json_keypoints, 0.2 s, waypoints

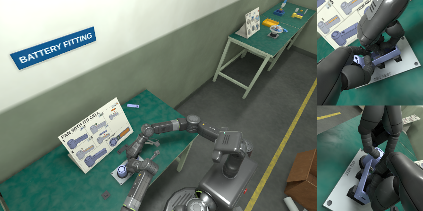R 513 194 46, -2 23 -97, -7 97 23, 0, tips 21 44 81, 17 48 125, 6 44 74, -10 40 66, -23 39 60. L 448 231 76, -1 0 -100, -98 -19 1, 0, tips 33 -78 95, 28 -108 122, 5 -40 64, -10 -38 59, -22 -37 54. Base. Camera 94 526 1177, 42 -52 -74, -72 -69 8
{"right": {"points": [515.5, 166.4, 162.9, 514.0, 184.1, 43.8, 512.5, 203.5, 48.4], "thumb": [20.8, 44.3, 80.7], "index": [17.1, 48.1, 124.6], "middle": [5.8, 43.7, 74.4], "ring": [-10.3, 40.0, 66.2], "little": [-22.5, 38.9, 60.0]}, "left": {"points": [449.9, 231.5, 195.8, 438.6, 229.4, 76.0, 458.2, 233.1, 75.7], "thumb": [33.0, -78.4, 94.7], "index": [28.5, -108.3, 122.0], "middle": [5.5, -40.2, 63.6], "ring": [-10.1, -37.6, 58.9], "little": [-22.1, -37.2, 54.5]}, "base": [0.0, 0.0, 0.000]}

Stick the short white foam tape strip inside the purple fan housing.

{"right": {"points": [515.8, 164.6, 178.6, 514.5, 182.3, 59.5, 513.0, 201.7, 64.1], "thumb": [20.8, 44.6, 80.8], "index": [16.3, 52.0, 126.2], "middle": [5.8, 43.7, 74.3], "ring": [-10.3, 40.0, 66.1], "little": [-22.2, 38.8, 60.6]}, "left": {"points": [448.6, 246.7, 231.5, 437.9, 246.4, 111.6, 457.8, 247.7, 111.5], "thumb": [33.1, -78.7, 95.1], "index": [28.7, -110.1, 121.4], "middle": [5.4, -40.6, 64.0], "ring": [-10.2, -37.7, 59.3], "little": [-21.6, -37.3, 55.1]}}
